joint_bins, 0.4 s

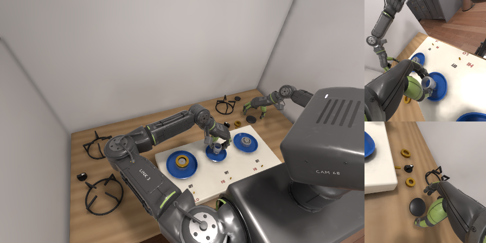R joints 60 67 -67 81 104 -53 -43, 517 -380 50, 0 0 -100, 71 71 0, 78, tips 15 0 124, 24 93 125, 6 93 125, -10 40 66, -22 39 59. L joints 83 27 -87 109 100 -59 -28, 354 -39 126, 0 0 -100, 26 96 0, 31, tips 15 -24 124, 24 -70 126, 6 -70 125, -10 -43 56, -22 -42 51. Torso joints 452. Base. Camera -8 299 799, 61 -27 -74, -37 -93 3

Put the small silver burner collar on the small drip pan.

128 128 128 128 128 128 128 208 128 128 128 128 128 128 128 128 128 128 128 128 128 128 128 119 130 125 127 121 134 123 45 128 128 128 128 128 128 128 128 128 128 128 128 128 128 128 128 128 128 128
